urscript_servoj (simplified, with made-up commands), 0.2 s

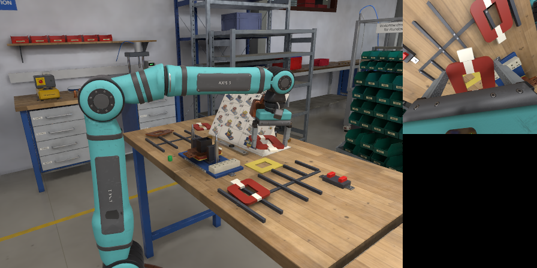R joints 36 -4 97 3 90 -83, 514 -309 146, -1 8 -100, -74 67 6, 104. Base. Camera -354 -732 495, 72 62 -31, 64 -77 -3
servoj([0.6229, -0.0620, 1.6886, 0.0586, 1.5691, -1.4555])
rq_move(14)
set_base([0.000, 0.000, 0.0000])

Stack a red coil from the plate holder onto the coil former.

servoj([0.5156, -0.1077, 1.7106, 0.0573, 1.5739, -1.7596])
rq_move(38)
